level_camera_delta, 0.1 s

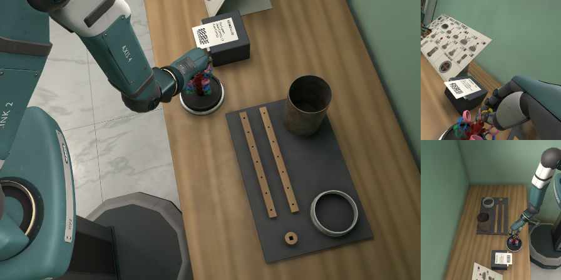R -98 805 498, 4 93 36, 79 -25 56, 0, tips 15 42 124, 24 53 125, 7 53 125. Base. Camera 945, -8 93 36, 100 8 0

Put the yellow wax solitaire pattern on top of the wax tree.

R500501500t500496500i500503500m500503500 B500500500
